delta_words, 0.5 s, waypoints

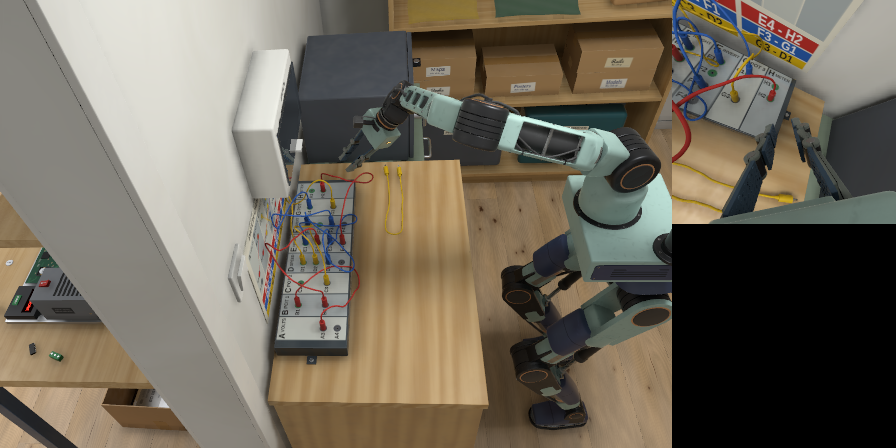R -70 1119 1203, -59 80 9, -45 -42 79, 28. Base. Camera 2005, -7 75 65, 100 10 0

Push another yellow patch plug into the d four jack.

R right 50 down 22 away 24 tipaway 31 ccw 13 tipright 15 B500500500
